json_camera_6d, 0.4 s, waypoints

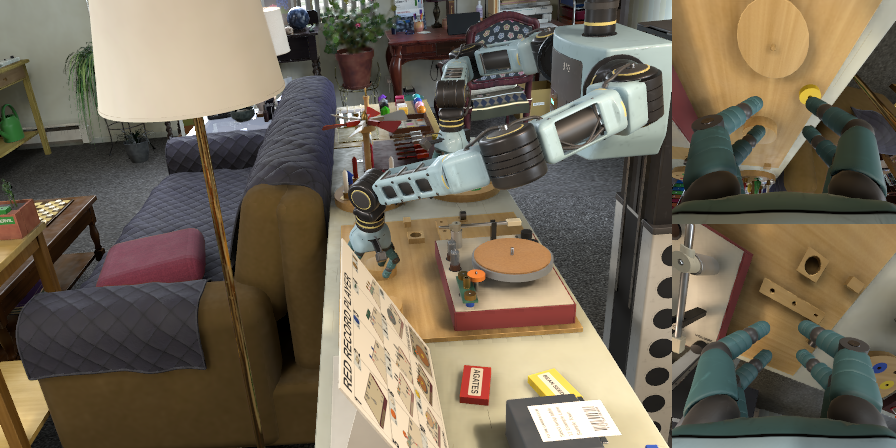R 296 -113 1601, 9 91 41, -47 -33 82, 28, tips 19 -22 131, 19 23 131, -19 22 131, -19 -22 131. L 76 100 1380, 4 75 66, -97 18 -15, 44, tips 18 30 131, 19 -30 131, -19 -30 131, -19 30 131. Base. Camera 772, -10 -90 -42
{"right": {"position": [0.296, -0.113, 1.601], "rotation": [-0.878, 0.265, -0.399, -0.471, -0.326, 0.820], "gripper": 0.028, "thumb": [0.019, -0.022, 0.131], "index": [0.019, 0.023, 0.131], "middle": [-0.019, 0.022, 0.131], "ring": [-0.019, -0.022, 0.131]}, "left": {"position": [0.076, 0.100, 1.380], "rotation": [0.229, 0.634, -0.738, -0.973, 0.180, -0.147], "gripper": 0.044, "thumb": [0.018, 0.030, 0.131], "index": [0.019, -0.030, 0.131], "middle": [-0.019, -0.030, 0.131], "ring": [-0.019, 0.030, 0.131]}, "base": [0.000, 0.000, 0.000]}

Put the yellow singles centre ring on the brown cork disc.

{"right": {"position": [0.294, -0.135, 1.645], "rotation": [-0.778, 0.330, -0.535, -0.621, -0.270, 0.736], "gripper": 0.028, "thumb": [0.019, -0.022, 0.131], "index": [0.019, 0.022, 0.131], "middle": [-0.019, 0.022, 0.131], "ring": [-0.019, -0.022, 0.131]}, "left": {"position": [0.021, 0.124, 1.421], "rotation": [0.653, 0.590, -0.475, -0.737, 0.348, -0.580], "gripper": 0.043, "thumb": [0.018, 0.030, 0.131], "index": [0.019, -0.030, 0.131], "middle": [-0.019, -0.030, 0.132], "ring": [-0.019, 0.030, 0.131]}, "base": [0.000, 0.000, 0.000]}
